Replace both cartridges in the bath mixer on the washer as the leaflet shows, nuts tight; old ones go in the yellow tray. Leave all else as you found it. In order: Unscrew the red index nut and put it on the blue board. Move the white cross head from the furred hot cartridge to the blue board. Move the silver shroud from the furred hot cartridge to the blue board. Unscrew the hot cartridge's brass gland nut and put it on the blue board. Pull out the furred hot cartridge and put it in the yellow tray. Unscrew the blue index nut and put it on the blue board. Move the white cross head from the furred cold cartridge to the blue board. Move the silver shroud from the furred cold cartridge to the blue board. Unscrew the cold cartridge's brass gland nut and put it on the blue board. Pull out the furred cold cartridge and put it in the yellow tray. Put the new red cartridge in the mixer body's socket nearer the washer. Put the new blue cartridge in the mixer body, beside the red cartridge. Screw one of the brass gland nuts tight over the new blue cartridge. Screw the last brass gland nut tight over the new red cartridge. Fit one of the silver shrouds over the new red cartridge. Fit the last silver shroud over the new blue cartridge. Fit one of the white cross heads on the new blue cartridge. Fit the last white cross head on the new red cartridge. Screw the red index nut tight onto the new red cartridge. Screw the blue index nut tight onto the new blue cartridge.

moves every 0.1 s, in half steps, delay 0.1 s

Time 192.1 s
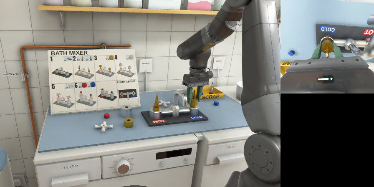C521 R563599485500600500402500478039e573486411

R501500498500602500500
R501500498500602500500
R501500498500602500500
R501500498500602500500
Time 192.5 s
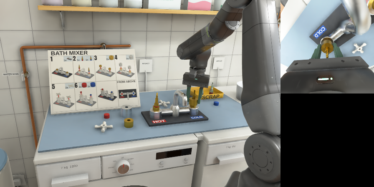C521 R563599485500600500415500553039e573486411

R501500498500602500500
R501500498500602500500
R501500498500600500500
R501500498500600500500
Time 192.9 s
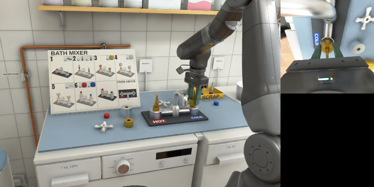C521 R563599485500600500477500597039e573486411

R501500498500602500500
R501500498500602500500
R501500498500602500500
R501500498500602500500
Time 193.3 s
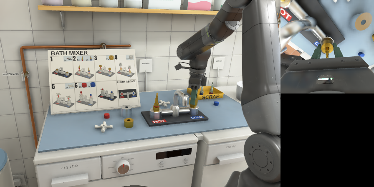C521 R563599485500600500553500585039e573486411

R501500498500594500500
R501500498500558500500
R501500498500520500500
hold
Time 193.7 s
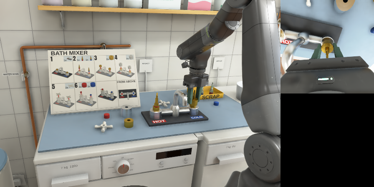C521 R563599485500600500585500553039e573486411

hold
R501500498500500500511
hold
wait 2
R499498498500492500500
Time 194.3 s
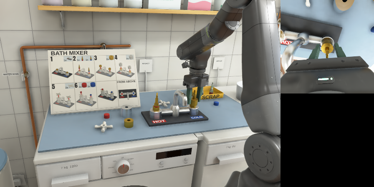C521 R563600485500600500585500553050e573486411

R499498498500454500500
R501498498500412500500
R501498498500394500500
R501498498500392500500
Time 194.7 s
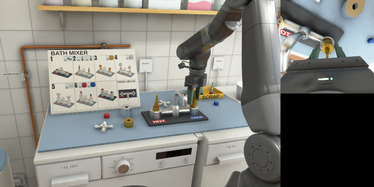C521 R563600485500600500553500585050e573486411

R499498498500392500500
R501498498500392500500
R501498498500390500500
R501500498500390500500
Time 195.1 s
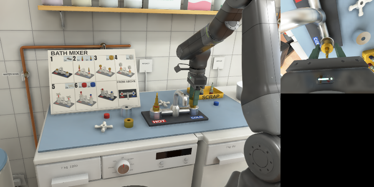C521 R563599485500600500473500596050e573486411

R499500496500392500500
R499498496500392500500
R501498498500392500500
R501498498500392500500
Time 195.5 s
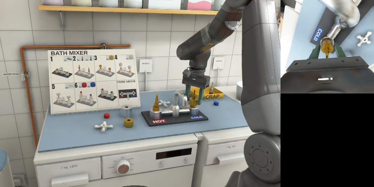C521 R563599485500600500410500544050e573486411

R501498498500392500500
R501498498500390500500
R501500498500390500500
R501500498500392500500
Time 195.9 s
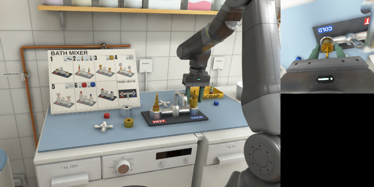C521 R563599485500600500407500462050e573486411

R499498498500392500500
R499498498500392500500
R501498498500392500500
R501498498502390501500
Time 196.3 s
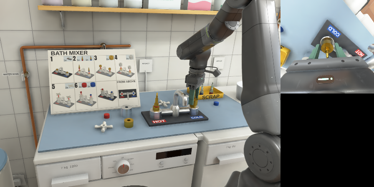C521 R563600485500600500466499406050e573486411

R501498498502390501500
R501498496501400498500
R501500498501438498500
R499500498
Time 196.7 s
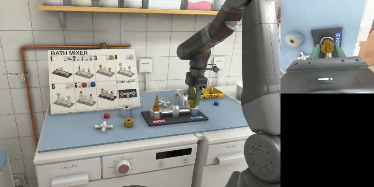C521 R563599485500600500540500409050e573486411

hold
R501498496500500500460
R501498498500500500460
R501498498500500500460
